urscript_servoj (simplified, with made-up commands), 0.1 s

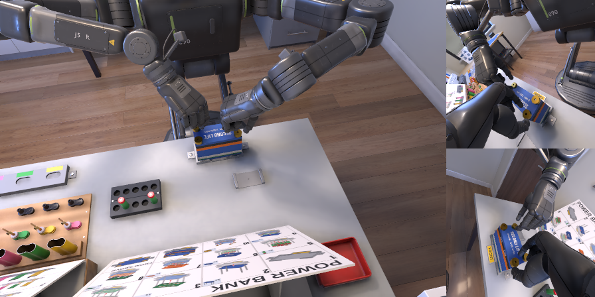R joints 137 40 -115 129 83 -46 51, 412 -52 118, 0 0 -100, 71 70 0, 14, tips 15 26 124, 15 68 125, 6 43 74, -10 40 66, -22 39 59. L joints 110 34 -91 93 130 -74 -60, 455 53 119, 0 0 -100, 44 90 0, 15, tips 15 -26 124, 15 -68 125, 6 -43 74, -10 -41 66, -21 -39 60. Torso joints 173. Base. Camera 899 -53 669, -57 8 -82, 19 98 -3
right: servoj([2.3933, 0.6977, -2.0154, 2.2552, 1.4460, -0.7960, 0.8836])
right: rq_move(217)
right: set_thumb([0.015, 0.026, 0.124])
right: set_index([0.015, 0.068, 0.125])
right: set_middle([0.006, 0.043, 0.074])
right: set_ring([-0.010, 0.040, 0.066])
right: set_little([-0.022, 0.039, 0.059])
left: servoj([1.9159, 0.5918, -1.5849, 1.6167, 2.2647, -1.2934, -1.0549])
left: rq_move(216)
left: set_thumb([0.015, -0.026, 0.124])
left: set_index([0.015, -0.068, 0.125])
left: set_middle([0.006, -0.043, 0.074])
left: set_ring([-0.010, -0.041, 0.066])
left: set_little([-0.021, -0.039, 0.060])
set_torso([0.173])
set_base([0.000, 0.000, 0.0000])

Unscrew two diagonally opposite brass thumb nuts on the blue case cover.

right: servoj([2.3163, 0.6264, -1.8800, 2.3010, 1.2850, -1.1142, 1.3933])
right: set_index([0.015, 0.067, 0.125])
right: set_middle([0.006, 0.044, 0.074])
right: set_little([-0.021, 0.039, 0.059])
left: servoj([1.8889, 0.4724, -1.5515, 1.4634, 2.3131, -1.5386, -1.3726])
left: set_index([0.015, -0.067, 0.125])
left: set_middle([0.006, -0.044, 0.074])
set_base([0.000, 0.000, 0.0002])
